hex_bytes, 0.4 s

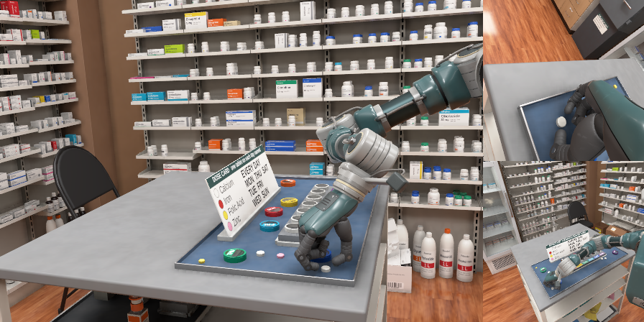R 130 374 808, 0 100 2, -94 1 -34, 15, tips 17 26 106, 17 68 108, 6 43 74, -10 40 66, -21 39 59. Base. Camera 379, -1 21 98, 100 5 0

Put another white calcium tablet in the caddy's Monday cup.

8057FC84C800800800E498008427FF8017C6802800800800800800800800800800800800800
